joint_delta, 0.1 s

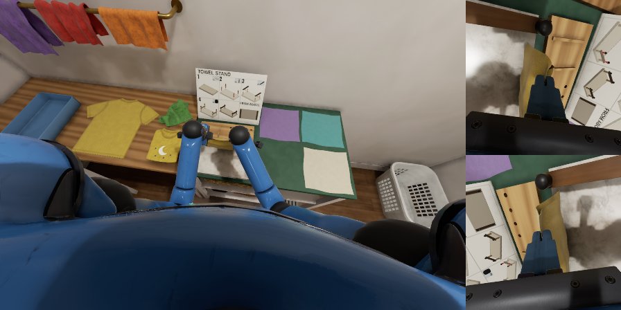R joints -37 11 106 -16 -96 -57, 500 29 145, 44 0 -90, -90 0 -44, 2. L joints -3 -1 121 -1 -94 -88, 501 200 144, 44 0 -90, 90 0 44, 2. Torso joints 719. Base. Head 8 64. Camera 92 9 824, 43 6 -90, 14 -99 0

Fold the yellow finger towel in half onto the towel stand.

R487473509487532517502 L500466508501546501498 B500500500
